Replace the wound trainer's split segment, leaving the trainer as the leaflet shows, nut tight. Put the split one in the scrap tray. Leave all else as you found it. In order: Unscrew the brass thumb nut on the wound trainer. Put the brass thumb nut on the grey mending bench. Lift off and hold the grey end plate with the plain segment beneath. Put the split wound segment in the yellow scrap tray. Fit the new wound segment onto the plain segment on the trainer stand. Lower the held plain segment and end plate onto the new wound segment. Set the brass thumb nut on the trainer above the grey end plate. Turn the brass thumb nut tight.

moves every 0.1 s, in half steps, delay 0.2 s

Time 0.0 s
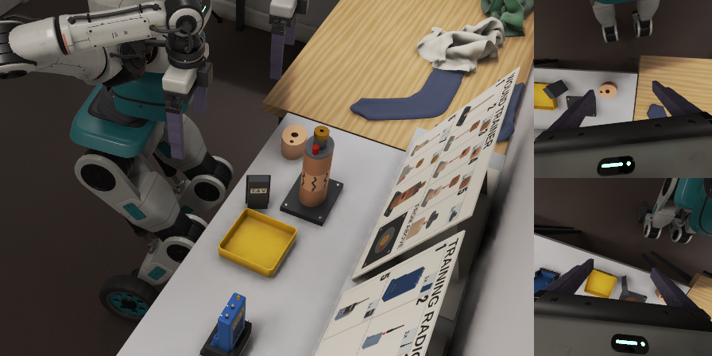C546 R474720490500600500523500597128e401665476 L520721556500600500523500597128e525670629

hold
R500494500 L500494500
R500480500e500482500 L500480500e500482500
R500464500e500464500 L500466500e500464500
R500456500e500456500 L500456500e500456500
R500454500e501456502 L500454500e499456498
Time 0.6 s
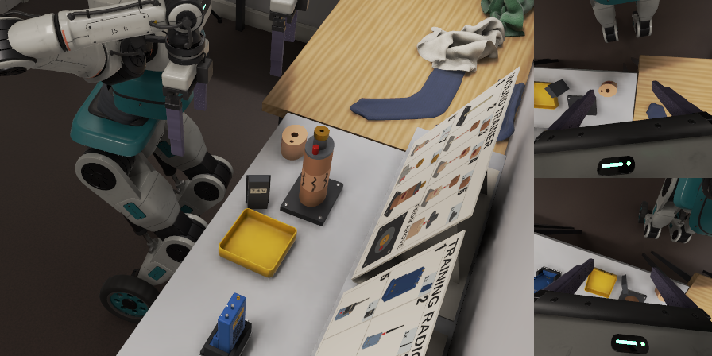C546 R474715490500600500523500597128e401661477 L520716556500600500523500597128e525666629

R500458500e500458500 L500456500e499458498
R500470500e499464498 L500468500e503462501
R500486500e499480498 L500486500e503480501
hold
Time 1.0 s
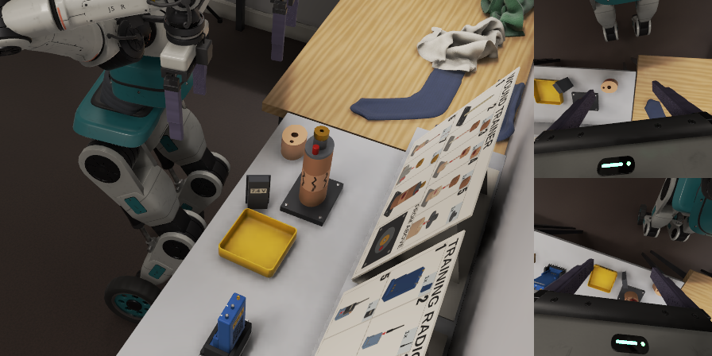C546 R474706490500600500523500597128e401651477 L520707556500600500523500597128e525657629

hold
hold
hold
hold
B497500494
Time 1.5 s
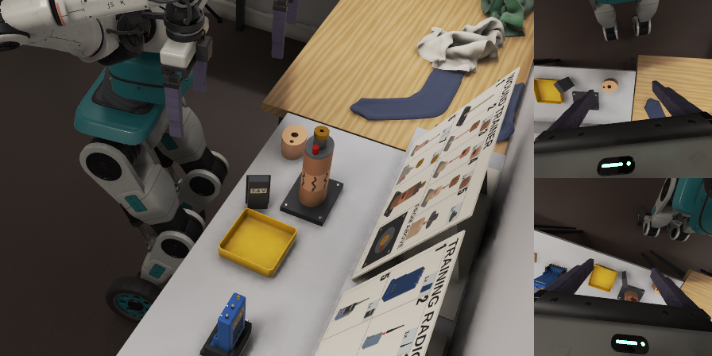C546 R474706490500600500523500597128e401651476 L520707556500600500523500597128e525657629

B491500484
B485500472
L496498499 B479501460
R496500499 L497500499 B473501450
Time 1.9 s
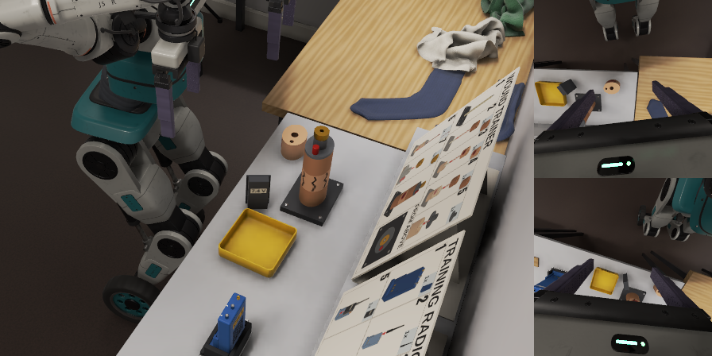C546 R466706489500600500527500596128e392651479 L515707553500600500527500596128e523657626

B469502441
B465502434
B463502429
B461503426
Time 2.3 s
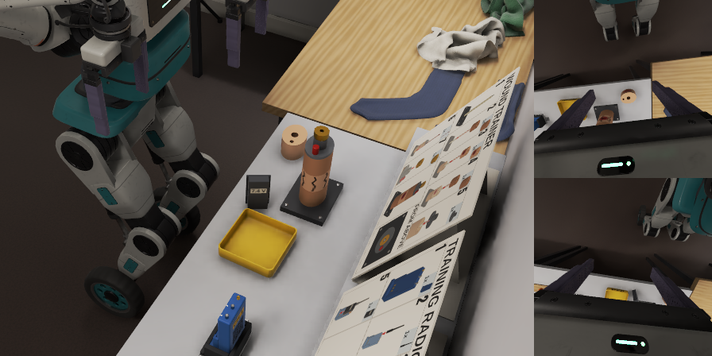C546 R433706489500600500544500590128e359651493 L494707543500600500544500590128e515657613

L499500498 B461503425
B461503427
L500500500 B463502430
B466502435
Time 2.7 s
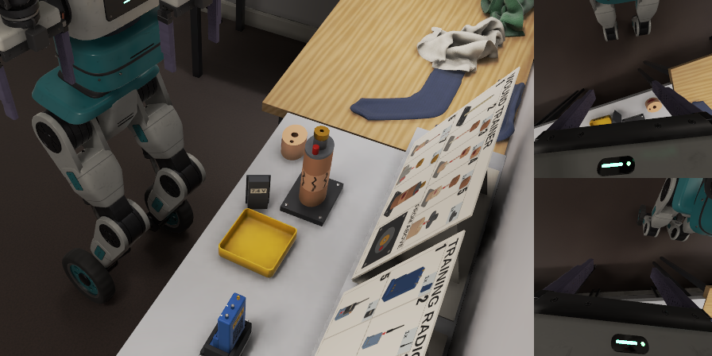C546 R393706498501600500563500577128e322651519 L464707537500600500563500577128e500657600

B470502442
L503500501 B474502451
B480501461
R502500499 B486500472
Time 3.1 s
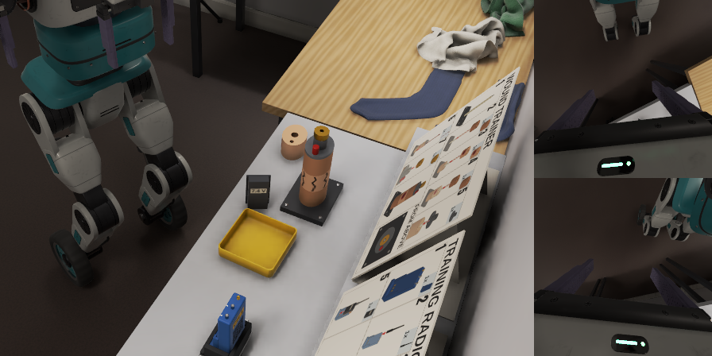C546 R363706512501600500576500565128e297651545 L440707537500600500576500565128e488657593

B492500484
R503500497 L504500499 B499500496
R504500499 B508500505
B519500511
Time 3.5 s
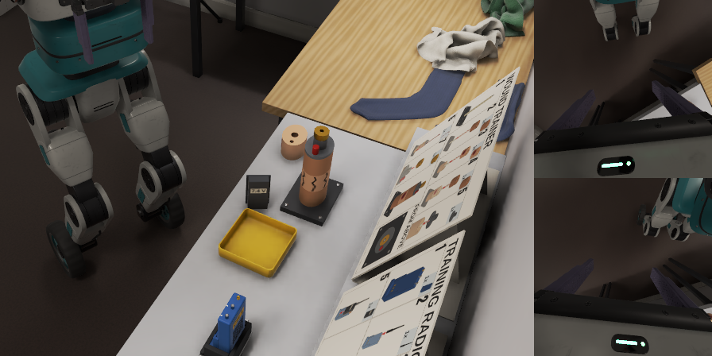C546 R355706517501600500580500560128e291651554 L433707538500600500580500560128e484656591

B529500516
B539501522
B547501526
R504500499 L504502499 B554501530
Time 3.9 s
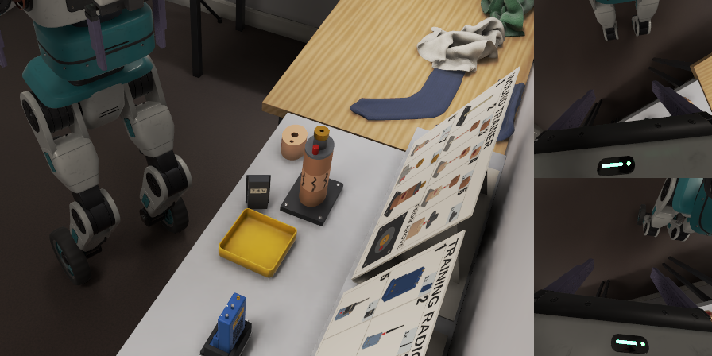C546 R368706506500600500577500564128e302651539 L445706531500600500577500564128e493656586

B559502533
B563502536
B565502537
B565502536
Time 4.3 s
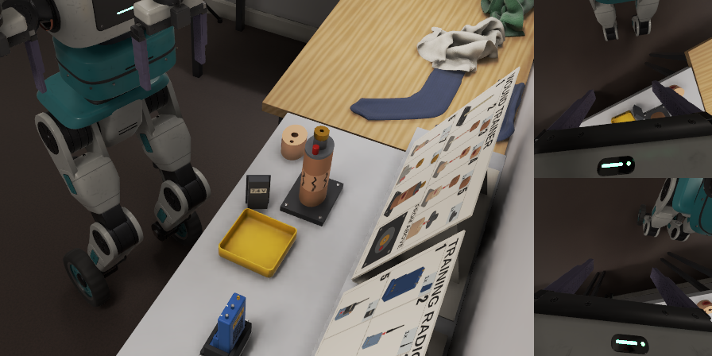C546 R397706484500600500570500572128e327651510 L471707516500600500570500572128e513657576

B563502535
B559502533
B553502531
B546502527
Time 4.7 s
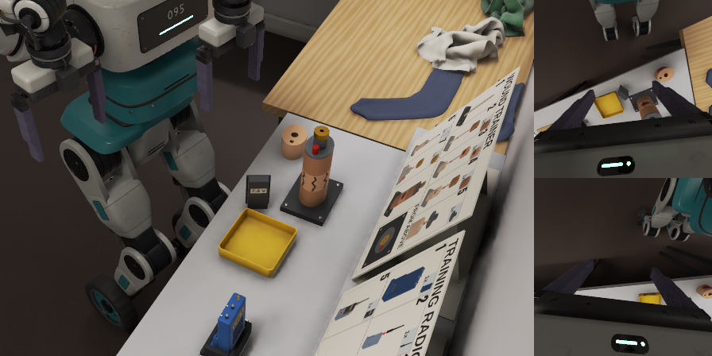C546 R430706464500600500562500579128e358651482 L500707504500600500562500579128e535657568

B539501522
B530500516
B519500511
L496498501 B508500505
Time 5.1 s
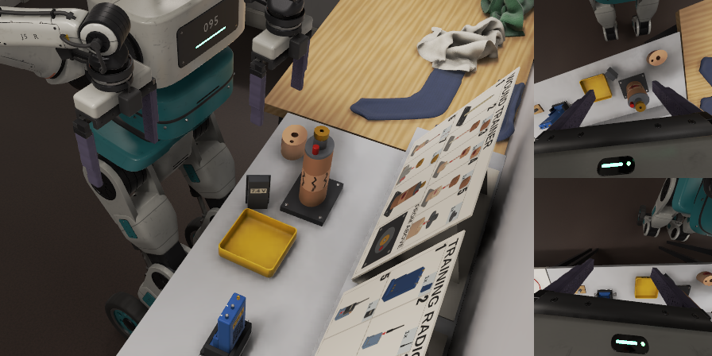C546 R453706453500600500556500583128e379651466 L520707498499600500556500583128e550657565

hold
hold
hold
hold
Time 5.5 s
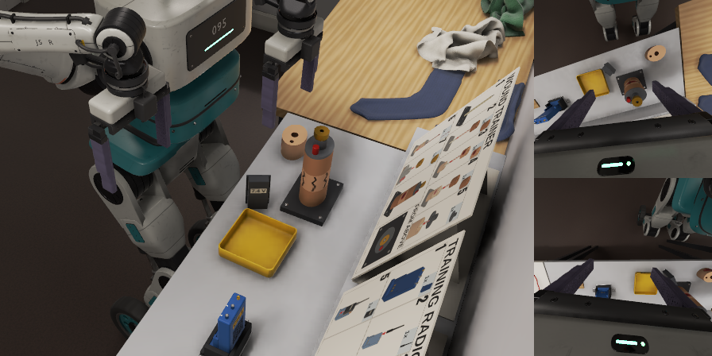C546 R455706452500600500555500583128e382651465 L521707498500600500555500583128e551657564

R500500500
hold
hold
L518512498500506500460
L539524496500514500460
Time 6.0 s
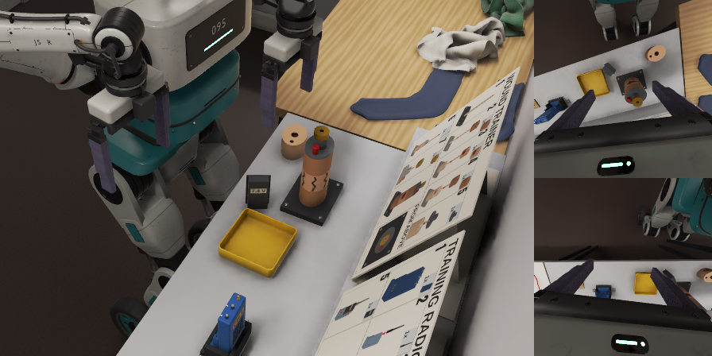C546 R455706452500600500555500583128e382651465 L521707498500600500555500583128e551657564

L557536494500522500460
L565540494500524500500
L557540494500522500460
L545538496499518498460
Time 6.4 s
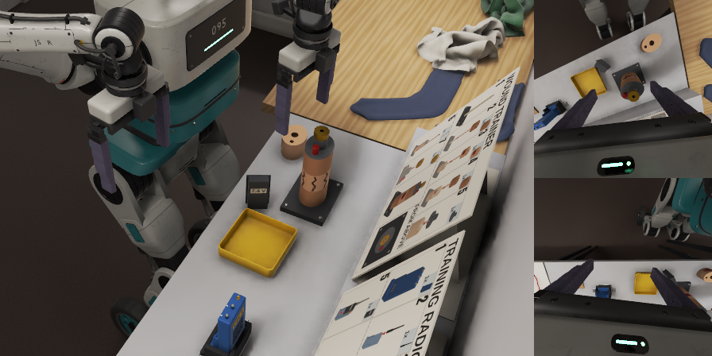C546 R455706452500600500555500583128e382651465 L533714497499600500567500574098e556663566

L527538498499510498466
L510534499
L502520499
hold
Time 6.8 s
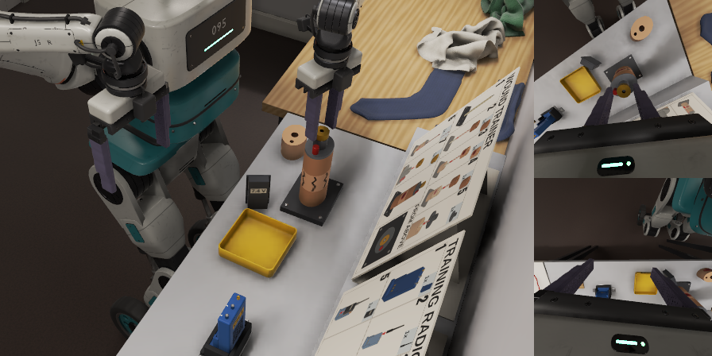C546 R455706452500600500555500583128e382651465 L539722496500600500573500568046e560668567

L500500500
L500500500500500500460
L500500500500500500460
L497500499500500500471
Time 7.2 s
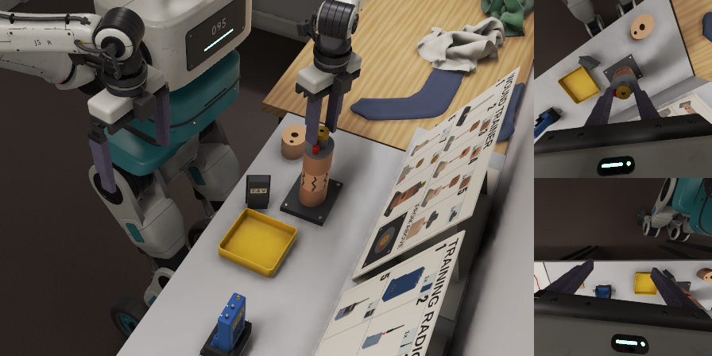C546 R455706452500600500555500583128e382651465 L540723496500600500573500568029e560668567

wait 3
L499500498500454500500
L499500498500410500500
L499500498500396500500e493478504
L500500500500394500500
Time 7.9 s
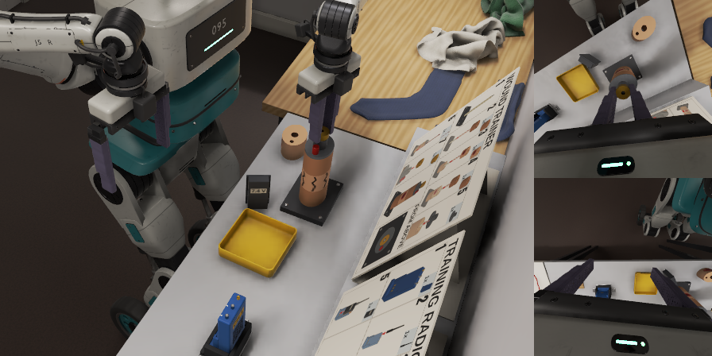C546 R455706452500600500555500583128e382651465 L539723496500600500554500584029e559667567

L500500500500392500500
L500500500500392500500
L500500500500394500500
L501500502500394500500e490476507
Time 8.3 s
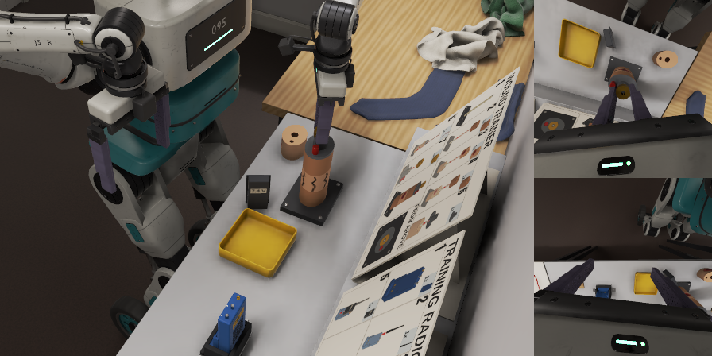C546 R455706452500600500555500583128e382651465 L539723496500600500476500597029e558662568

L501500502500394500500
L501500502499394498500
L499500503499394498500
L499500503499394498500
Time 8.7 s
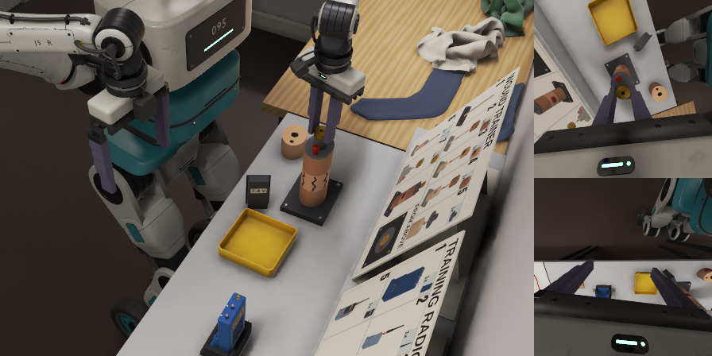C546 R455706452500600500555500583128e382651465 L540723496500600500413500549029e555658569

L499500503499394498500e483472505
L499500503499394498500
L499500503499394498500
L499500503500394500500
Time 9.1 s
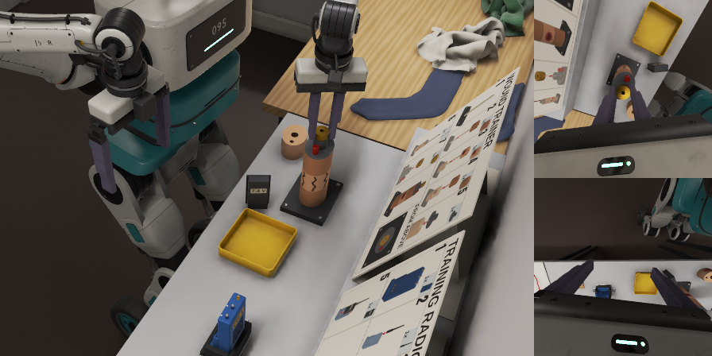C546 R455706452500600500555500583128e382651465 L540723496500600500405500469029e552653570

L497500503500394500500e475470502
L497500503500394500500
L497500503500394500500
L497500503500394500500
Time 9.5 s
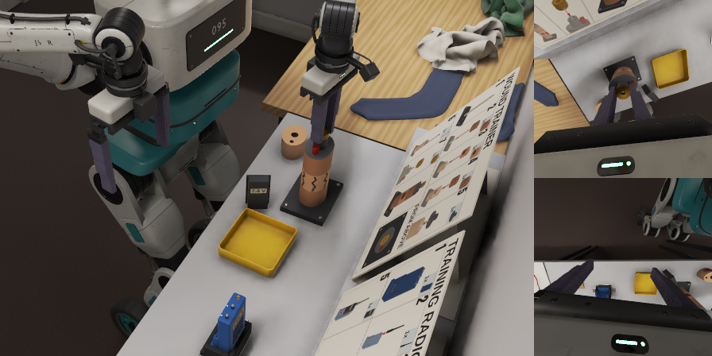C546 R455706452500600500555500583128e382651465 L540723496500600500458500409029e548647570

L497500503500394500500
L498500501500394500500
L498500501500394500500
L498500501500402500511
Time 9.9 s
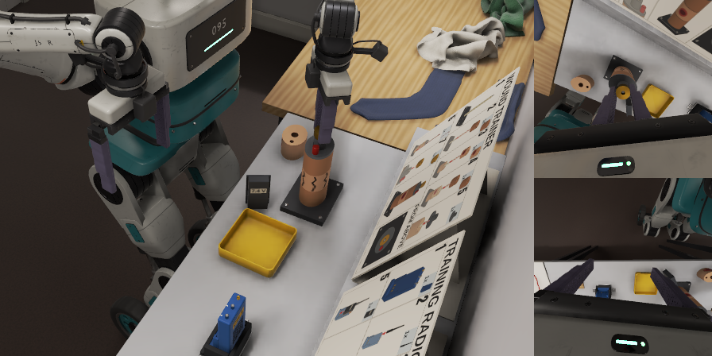C546 R455706452500600500555500583128e382651465 L540723496500600500537500407029e542642570

L498500501500440500500
L498500501500480500500
hold
hold
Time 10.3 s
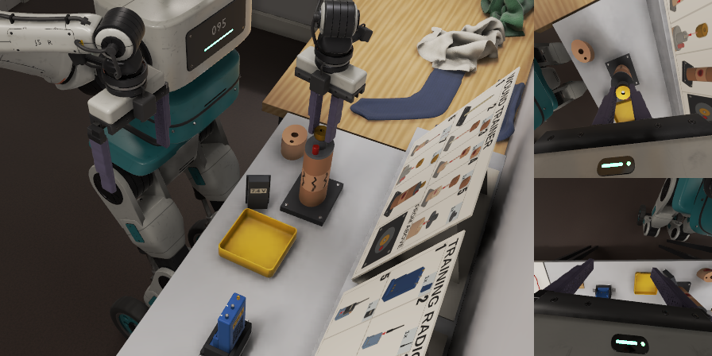C546 R455706452500600500555500583128e382651465 L540723496500600500582500443029e538639570

hold
hold
hold
L500500500500546500500e508506499
L500500500500592500500
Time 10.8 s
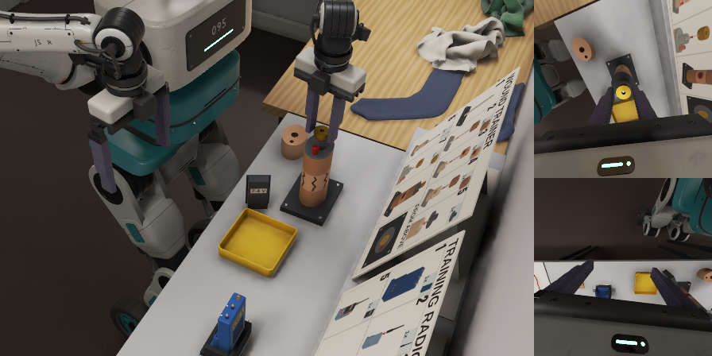C546 R455706452500600500555500583128e382651465 L540723496500600500582500443040e538639570

L502500499500608500500
L502500499502608499500
L500500500500608500500
L500500500500608500500
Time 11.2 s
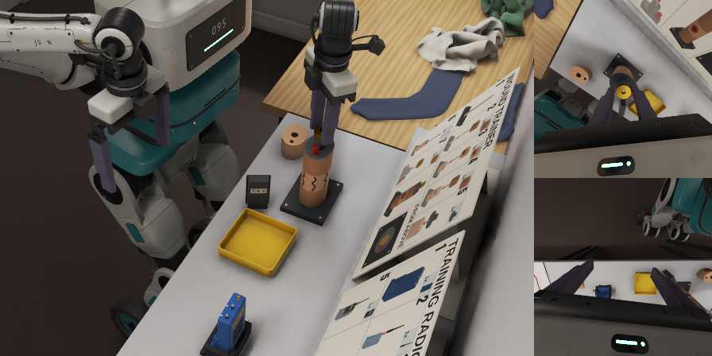C546 R455706452500600500555500583128e382651465 L540723496500600500519500402040e544644570

L500500500500608500500
L500500500500608500500
L500500500500608500500e518520498
L500500500500608500500
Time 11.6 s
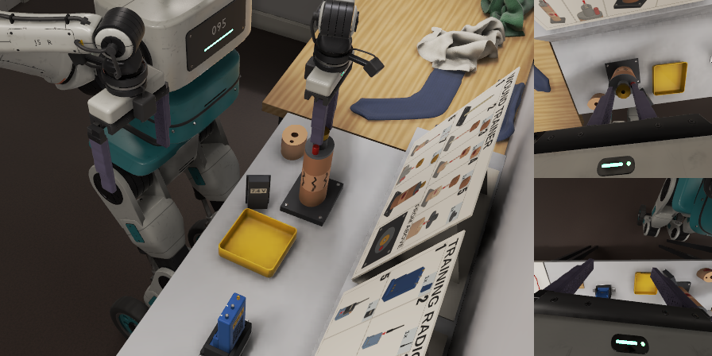C546 R455706452500600500555500583128e382651465 L540723496500600500440500420040e550650570

L500502500500608500500
L500502500500608500500
L500500500500608500500
L500500500500608500500e511520496
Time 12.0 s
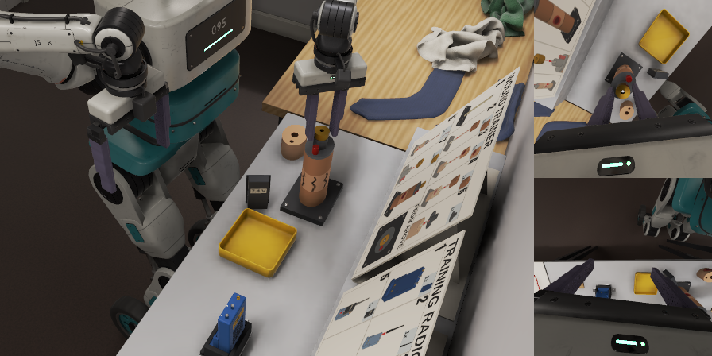C546 R455706452500600500555500583128e382651465 L540723496500600500400500491040e554655570

L500500500502608499500
L500500500502608499500
L499500498501610502500
L500500500501610502500
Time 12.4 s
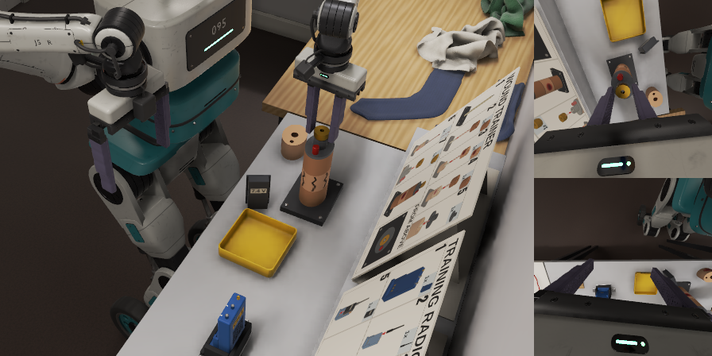C546 R455706452500600500555500583128e382651465 L540723496501600500427500568040e557660569

L500500500500608500500e505514496
L500500500500608500500
L500500500500608500500
L500502500500608500500
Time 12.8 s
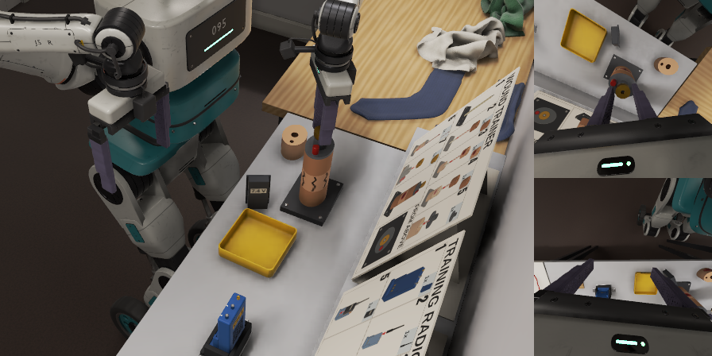C546 R455706452500600500555500583128e382651465 L540723496500600500502500600040e559664568

L500500500500608500500
L500500500502608499500
L500500500501608497500e501510496
L500500500500602500460
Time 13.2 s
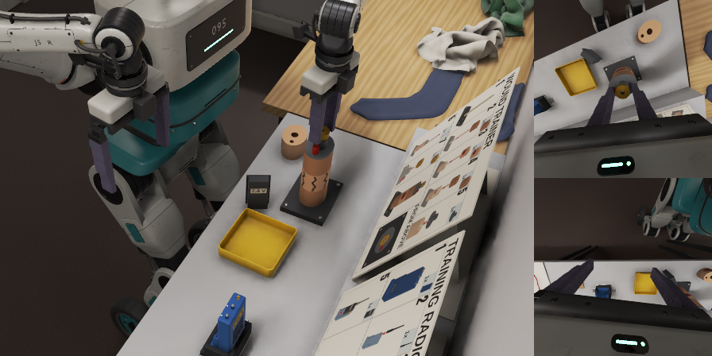C546 R455706452500600500555500583128e382651465 L540723496500600500575500566040e560669567

L500500500500568500500
L500502500500530500500
L500500500500510500500
hold
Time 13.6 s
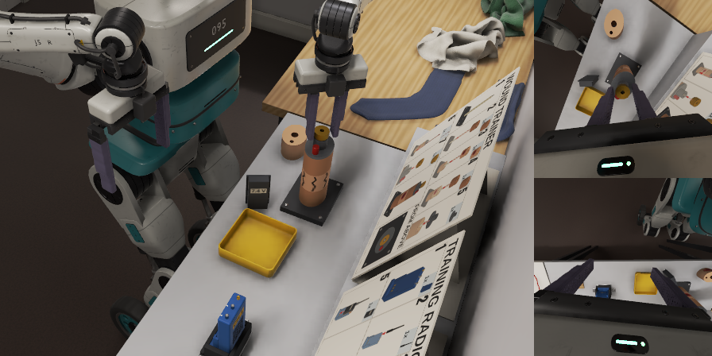C546 R455706452500600500555500583128e382651465 L540723496500600500598500519040e560671566

L500500500500494500500
L500500500500482500500
L500500500500446500500
L500500500500410500500
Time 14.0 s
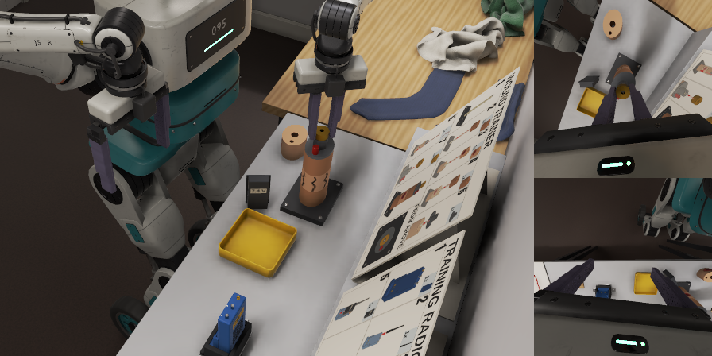C546 R455706452500600500555500583128e382651465 L540723496500600500597500524029e560670566

L500500500500394500500
L500500500500392500500e495480506
L500500500500392500500
L500500500500390500500
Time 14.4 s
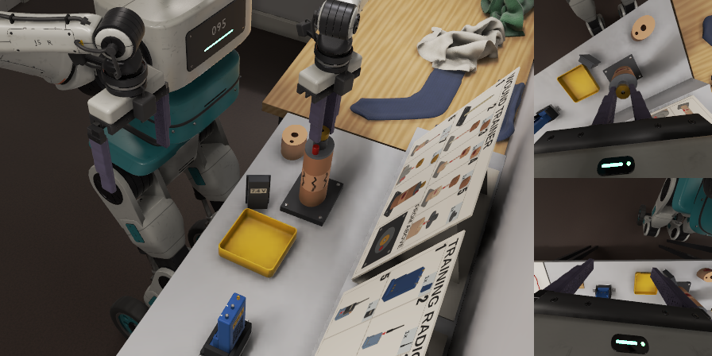C546 R455706452500600500555500583128e382651465 L540723496500600500554500584029e560667567

L500500500500390500500
L500500500500392500500e491476505
L500500500500392500500
L500500500500392500500
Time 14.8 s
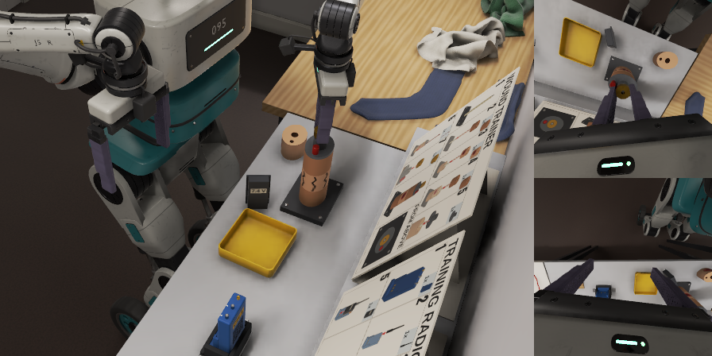C546 R455706452500600500555500583128e382651465 L540723496500600500474500597029e558663568

L500500500500392500500
L500500500500392500500
L500500500500390500500e487474504
L500500500500390500500
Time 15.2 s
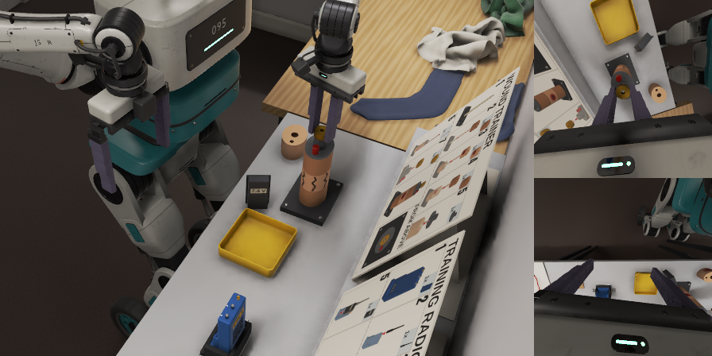C546 R455706452500600500555500583128e382651465 L540723496500600500411500545029e556659569

L500500500500392500500
L501500502500392500500
L501500502500392500500
L500500500500392500500e477472501
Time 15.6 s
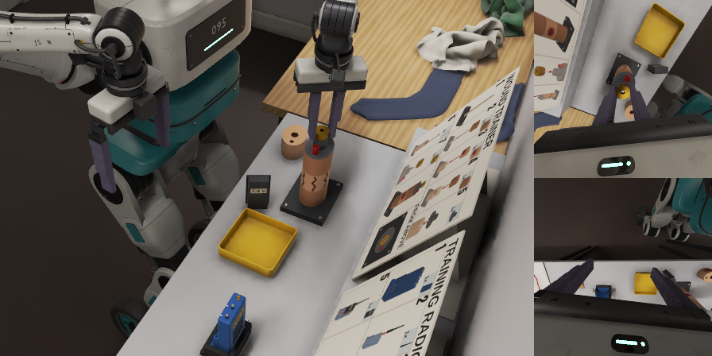C546 R455706452500600500555500583128e382651465 L540723496500600500407500464029e553653570

L500500500500392500500
L500500500500390500500
L500500500500390500500
L500500500500392500500
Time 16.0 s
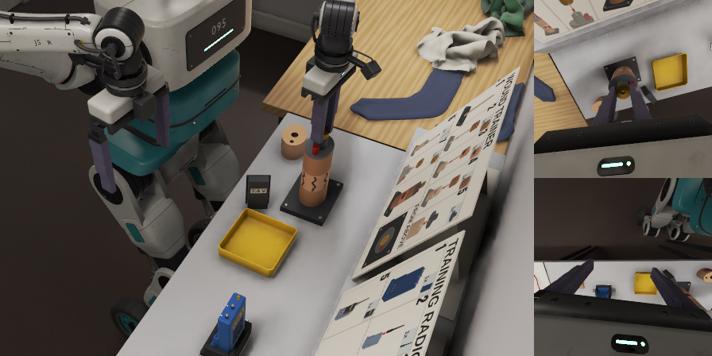C546 R455706452500600500555500583128e382651465 L540723496500600500465500406029e548648570

L500500500500392500500
L500500500500392500500e465472496
L500500500500392500500
L500500500500400500511
